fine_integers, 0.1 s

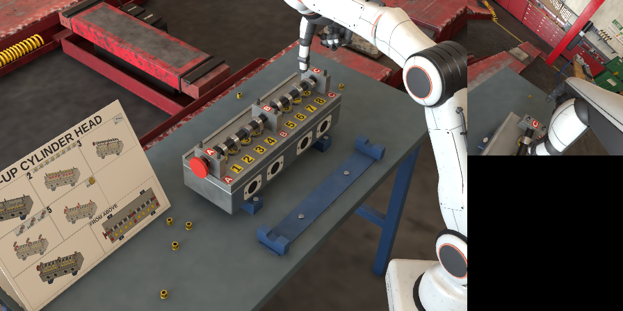R 348 -603 232, -1 0 -100, -62 -78 0, 76, tips 21 1 177, 21 134 179, 9 62 105, -14 57 94, -31 55 84. Base. Camera 478 805 1178, 5 -73 -68, -100 -7 0
34832,-60298,23227,-29668,10317,91,7567,2135,111,17671,2138,13413,17876,902,6204,10519,-1370,5685,9373,-3050,5540,8440,0,0,0

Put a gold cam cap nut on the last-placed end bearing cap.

34255,-61353,24219,-29614,10436,119,6165,2135,1311,17671,2138,12613,17776,905,6203,10454,-1373,5693,9392,-3025,5539,8441,-1,-2,0
